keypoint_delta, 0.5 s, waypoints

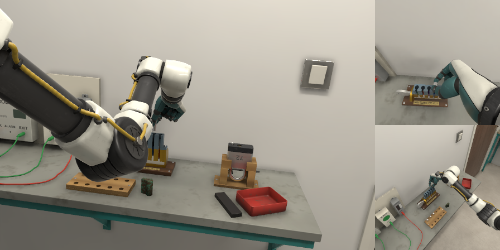R -79 281 927, -45 87 19, 40 1 92, 1, tips 15 35 124, 17 56 126, 7 45 63, -10 43 56, -22 42 51. Base. Camera 441, 2 29 96, 100 -7 0

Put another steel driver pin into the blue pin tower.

R500505500502500504499500496t501511496i502490496m500499500r500501500l500500500 B500500500
